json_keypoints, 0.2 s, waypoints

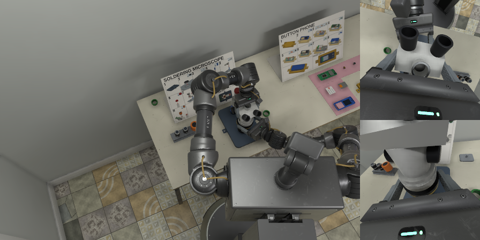R 509 25 122, 68 64 -37, 69 -72 1, 87. L 514 29 228, -29 -13 -95, -38 92 -1, 98. Base. Camera -236 277 1704, 43 6 -90, 1 -100 -6
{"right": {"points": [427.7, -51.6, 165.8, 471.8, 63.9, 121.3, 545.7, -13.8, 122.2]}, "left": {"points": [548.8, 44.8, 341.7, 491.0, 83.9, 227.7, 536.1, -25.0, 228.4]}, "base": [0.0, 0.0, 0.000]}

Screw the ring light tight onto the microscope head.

{"right": {"points": [466.8, -79.0, 167.5, 462.2, 43.0, 121.2, 557.4, 3.8, 123.1]}, "left": {"points": [549.7, 43.5, 343.8, 492.7, 77.6, 231.0, 532.0, -19.3, 230.4]}}
